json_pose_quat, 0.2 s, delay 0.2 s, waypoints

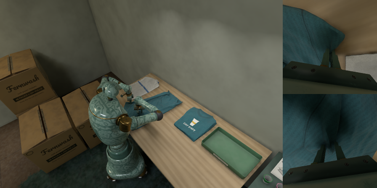R 358 46 35, -1 14 -99, -86 51 8, 30. L 364 255 16, -5 -6 -100, 52 85 -8, 6. Base. Camera -147 -1110 1428, 33 67 -67, 82 -55 -14
{"right": {"position": [0.358, 0.046, 0.035], "rotation": [0.032, -0.492, 0.868, 0.064], "gripper": 0.030}, "left": {"position": [0.364, 0.255, 0.016], "rotation": [0.017, -0.270, -0.962, 0.037], "gripper": 0.006}, "base": [0.000, 0.000, 0.000]}

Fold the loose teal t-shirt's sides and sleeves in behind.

{"right": {"position": [0.359, 0.041, 0.070], "rotation": [0.031, -0.503, 0.861, 0.065]}, "left": {"position": [0.363, 0.256, 0.013], "rotation": [0.015, -0.270, -0.962, 0.036]}}
